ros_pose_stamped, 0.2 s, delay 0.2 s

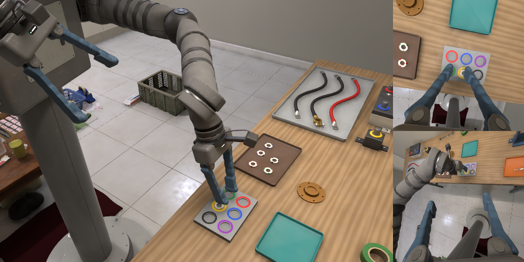R 390 -178 333, 50 35 -79, 5 -92 -38, 124. L 638 -94 46, 27 -6 -96, -24 -97 -1, 30. Camera 754 -587 613, -29 74 -60, 94 35 -1
right_pose: {position: {x: 0.3899, y: -0.1784, z: 0.3333}, orientation: {x: -0.946, y: 0.027, z: -0.258, w: 0.193}}
right_gripper: {position: 0.1240}
left_pose: {position: {x: 0.6377, y: -0.0943, z: 0.0459}, orientation: {x: 0.983, y: -0.121, z: 0.141, w: 0.013}}
left_gripper: {position: 0.0305}

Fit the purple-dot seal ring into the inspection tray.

right_pose: {position: {x: 0.3899, y: -0.1782, z: 0.3333}, orientation: {x: -0.947, y: 0.027, z: -0.258, w: 0.192}}
left_pose: {position: {x: 0.6554, y: -0.0245, z: 0.0627}, orientation: {x: 0.948, y: -0.090, z: 0.304, w: 0.025}}
